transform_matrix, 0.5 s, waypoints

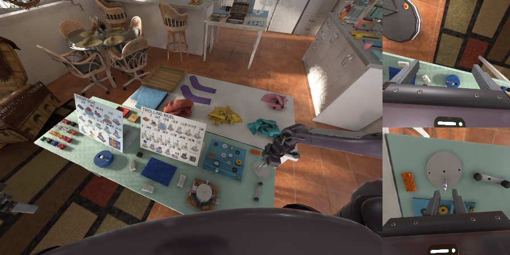R 376 -470 115, 0 0 -100, -94 34 0, 24. L 277 533 356, 0 0 -100, 34 94 0, 110. Base. Camera 127 -10 851, 60 -9 -79, -15 -99 0
right matrix: -0.340 -0.940 -0.002 0.376 -0.940 0.340 -0.001 -0.470 0.001 0.001 -1.000 0.115; gripper: 0.024
left matrix: -0.941 0.339 0.000 0.277 0.339 0.941 0.000 0.533 0.000 0.000 -1.000 0.356; gripper: 0.110
base: 0.000 0.000 0.000

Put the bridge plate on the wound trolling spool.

right matrix: -0.331 -0.943 0.006 0.381 -0.944 0.331 -0.002 -0.469 0.000 -0.007 -1.000 0.040
left matrix: -0.941 0.339 0.001 0.277 0.339 0.941 -0.001 0.533 -0.001 0.000 -1.000 0.356
